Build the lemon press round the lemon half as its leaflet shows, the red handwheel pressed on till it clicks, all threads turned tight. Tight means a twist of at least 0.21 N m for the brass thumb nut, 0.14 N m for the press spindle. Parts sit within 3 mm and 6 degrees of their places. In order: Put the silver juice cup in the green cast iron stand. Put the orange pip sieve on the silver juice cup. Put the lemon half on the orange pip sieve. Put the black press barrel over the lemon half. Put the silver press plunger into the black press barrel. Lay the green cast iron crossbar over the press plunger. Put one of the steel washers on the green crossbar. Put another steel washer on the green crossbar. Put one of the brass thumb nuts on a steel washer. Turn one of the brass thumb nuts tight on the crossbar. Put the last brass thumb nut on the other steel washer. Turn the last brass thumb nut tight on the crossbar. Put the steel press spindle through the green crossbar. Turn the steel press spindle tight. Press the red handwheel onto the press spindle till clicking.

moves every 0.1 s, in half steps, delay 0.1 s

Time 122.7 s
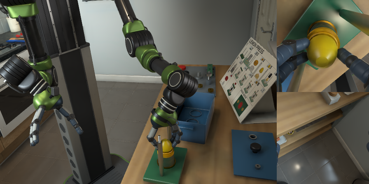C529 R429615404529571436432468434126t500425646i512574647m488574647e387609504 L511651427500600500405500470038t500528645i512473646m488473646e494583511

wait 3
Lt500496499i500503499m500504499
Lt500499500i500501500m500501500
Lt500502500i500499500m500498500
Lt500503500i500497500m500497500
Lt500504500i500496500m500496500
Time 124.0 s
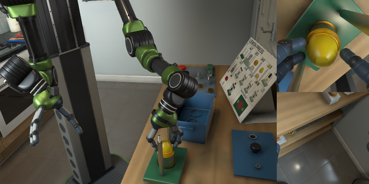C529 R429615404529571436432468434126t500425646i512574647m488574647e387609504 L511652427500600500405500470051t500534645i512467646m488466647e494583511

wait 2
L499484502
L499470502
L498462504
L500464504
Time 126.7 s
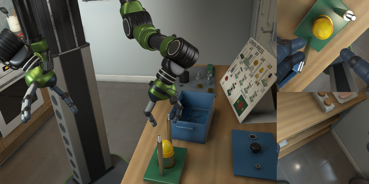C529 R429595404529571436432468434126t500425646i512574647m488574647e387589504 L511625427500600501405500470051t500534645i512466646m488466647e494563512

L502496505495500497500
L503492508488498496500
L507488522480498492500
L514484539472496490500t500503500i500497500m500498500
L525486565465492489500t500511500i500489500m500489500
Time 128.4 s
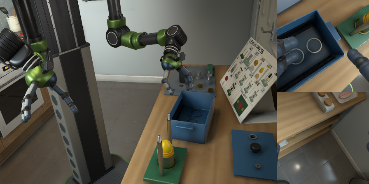C529 R429595404529571436432468434126t500425646i512574647m488574647e387589504 L533626484524581446415490448073t500546645i512455646m488455647e465590574

L533528623489480499500
L533528623492480498500
L533528623496480500500
L530528626497478501500
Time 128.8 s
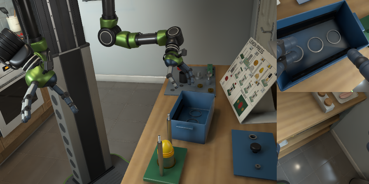C529 R429595404529571436432468434126t500425646i512574647m488574647e387589504 L540631506531576443422486439073t500546645i512455646m488455647e455589576

L530528626497478501500
L527528626500476500500
L524528627500472500500
L520526627503470499500
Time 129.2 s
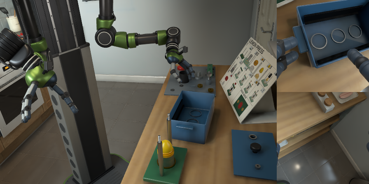C529 R429595404529571436432468434126t500425646i512574647m488574647e387589504 L545635528538574445430484430073t500546645i512455646m488455647e451588572

L515526627504468497500
L513524628506466497500
L508524628506462497500
L507524630508462497500
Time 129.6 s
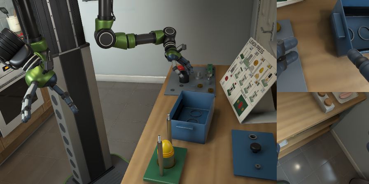C529 R429595404529571436432468434126t500425646i512574647m488574647e387589504 L549640553550574455447486417073t500546645i512455646m488455647e450588565

L505524629508460497500
L504522628508460497500
L502522627511458497500
L501524620511456497500
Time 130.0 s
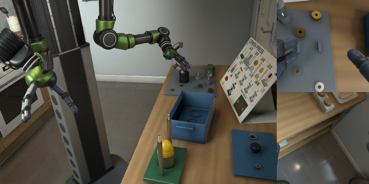C529 R429595404529571436432468434126t500425646i512574647m488574647e387589504 L550644573560574469465490407073t500546645i512455646m488455647e452588561

L499526610513456497500
L498528587510456498500
L499528563509460500500
L499526538509466500500
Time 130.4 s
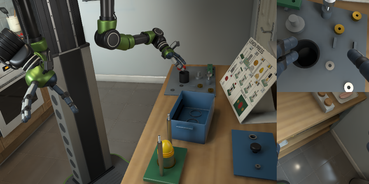C529 R429595404529571436432468434126t500425646i512574647m488574647e387589504 L551648592567574490490496401073t500546645i512455646m488455647e454588559

L499522520506476501500
L498512508504486500500
hold
hold
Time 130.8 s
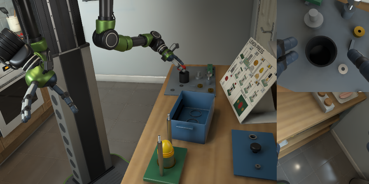C529 R429595404529571436432468434126t500425646i512574647m488574647e387589504 L551652598567574504506500400073t500546645i512455646m488455647e452587557

L499500502
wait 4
L500500500
hold
hold
hold
L504506500499498511500
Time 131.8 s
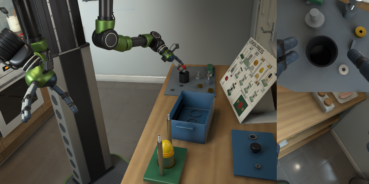C529 R429595404529571436432468434126t500425646i512574647m488574647e387589504 L551652598567574505507500400073t500546645i512455646m488455647e452587556

L509512500499498520500
L513516500498500530500
L514518503496500534500t500496500i500504500m500504500
L512520502496500538500i500503500m500503500
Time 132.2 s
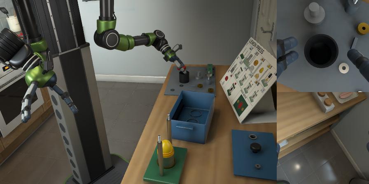C529 R429595404529571436432468434126t500425646i512574647m488574647e387589504 L552655597557582504508500400073t500546645i512455646m488455647e453588559

L511524501497500537500t500497500i500503500m500503500
L506524501497500532500t500496500i500503500m500503500
L504524500497500523500t500500501i500501500m500501500
L500522500497500514500
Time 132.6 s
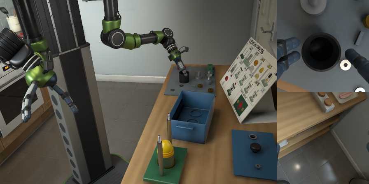C529 R429595404529571436432468434126t500425646i512574647m488574647e387589504 L554659597539592503508500400065t500541645i512459646m488459647e460589566

L498520499t500501500
L497512501
hold
L499500502
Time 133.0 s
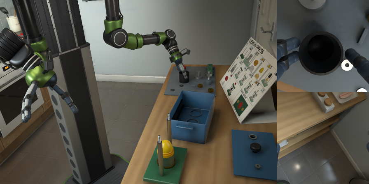C529 R429595404529571436432468434126t500425646i512574647m488574647e387589504 L554663597535594502508499400065t500542646i512459646m488459647e463589568

Lt500496500i500504500m500504500
Lt500495500i500505500m500505500
Lt500495500i500505500m500505500
Lt500495500i500505500m500505500
Lt500495500i500505500m500505500
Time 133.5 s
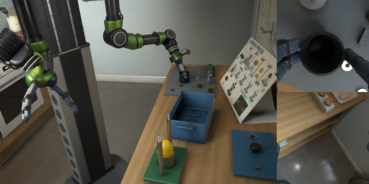C529 R429595404529571436432468434126t500425646i512574647m488574647e387589504 L554663597535594502508499400056t500537645i512464647m488464647e463589568

Lt500500499i500505500m500501500
Lt500498500i500501500m500502500
Lt500493499i500504499m500505499
Lt500488498i500506499m500508499
Lt500488498i500508499m500509499
Lt500488498i500509499m500510499
L499492502
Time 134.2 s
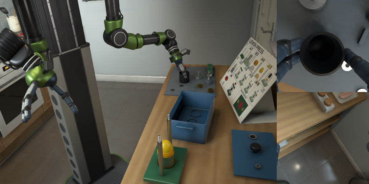C529 R429595404529571436432468434126t500425646i512574647m488574647e387589504 L554663597535594502508499400053t500535645i512466647m488465647e463589568

L499484502
L497472501m500510498
L497464501
L497466501
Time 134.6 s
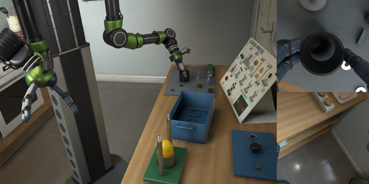C529 R429595404529571436432468434126t500425646i512574647m488574647e387589504 L554660597535594502508499400052t500535645i512466647m488465647e463589568

L499472502
L500482500
hold
hold
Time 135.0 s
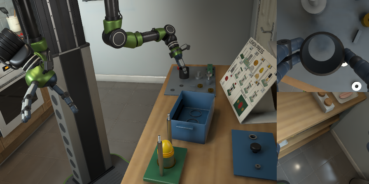C529 R429595404529571436432468434126t500425646i512574647m488574647e387589504 L554655597535594502508499400052t500535645i512466647m488465647e462589568

hold
L496490498500508500500
L497480494500516500500
L494464477500526500500
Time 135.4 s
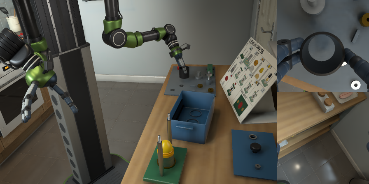C529 R429595404529571436432468434126t500425646i512574647m488574647e387589504 L554654597535594501505499400052t500535645i512466647m488465647e462589568

L490456454500534500500
L483454424500540500500
L476456398499544502500
L471460382499542502500
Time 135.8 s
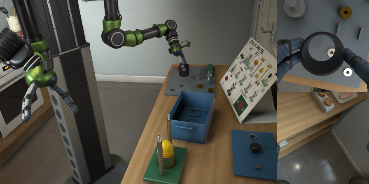C529 R429594404529571436432468434126t500425646i512574647m488574647e387589504 L552647588534594495485500401052t500535645i512466647m488465647e461589567

L470464374499540502500
L468468371499538502500
L468470371499538502500
L465470372499538502500
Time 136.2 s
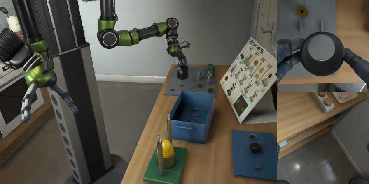C529 R429595404529571436432468434126t500425646i512574647m488574647e387589504 L546640562530594487459500409052t500535645i512466647m488465647e452588568

L462470372497536501500
L461470372497536501500
L458470372497534501500
L455470373497534501500
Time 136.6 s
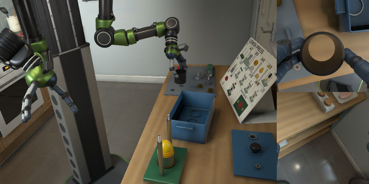C529 R429595404529571436432468434126t500425646i512574647m488574647e387589504 L540636542526595481442500419052t500535645i512466647m488465647e450588572

L453472374498534499500
L450472375498532499500
L448472374496532498500
L447472376496530500500
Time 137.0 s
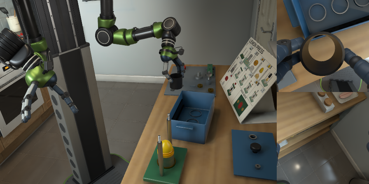C529 R429595404529571436432468434126t500425646i512574647m488574647e387589504 L532631520523595477427501432052t500535645i512466647m488465647e452588578

L444472377496530500500
L444474377497530501500
L442474378498528499500
L443474376498528499500
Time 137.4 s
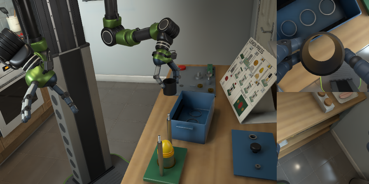C529 R429595404529571436432468434126t500425646i512574647m488574647e387589504 L520626495518594472415501448052t500535645i512466647m488465647e462589577

L443474376497528501500
L443474376497528501500
L444474377497528501500
L447476376497530501500
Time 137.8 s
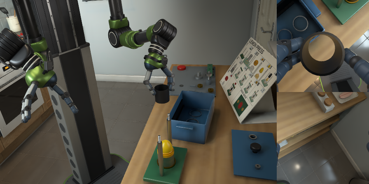C529 R429595404529571436432468434126t500425646i512574647m488574647e387589504 L512622476514594469408501461052t500535645i512466647m488465647e470590570

L452480371499530502500
L462486368499532502500
L474494367500534500500
L498510373498538499500
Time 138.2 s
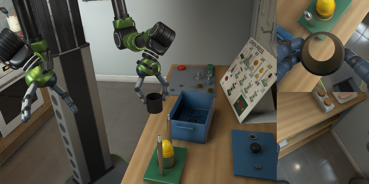C529 R429595404529571436432468434126t500425646i512574647m488574647e387589504 L503620453508594468402501479052t500535645i512466647m488465647e478587553

L519526381498538499500
L538544400497538501500
L545554422500538500500
L538552452500532500500
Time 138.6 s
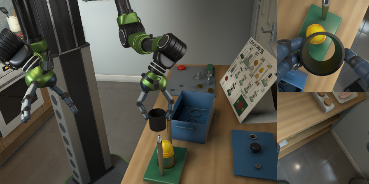C529 R429595404529571436432468434126t500425646i512574647m488574647e387589504 L506625433500594466400501502052t500535645i512466647m488465647e486579532

L526542475498526499500
L513526493
hold
hold
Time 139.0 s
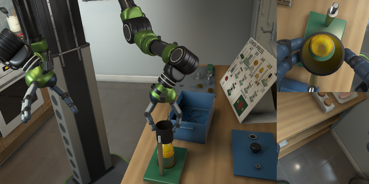C529 R429595404529571436432468434126t500425646i512574647m488574647e387589504 L511632427495594466401501517052t500535645i512466647m488465647e493571521

L498498504500500500500
L499498502
hold
L501500503
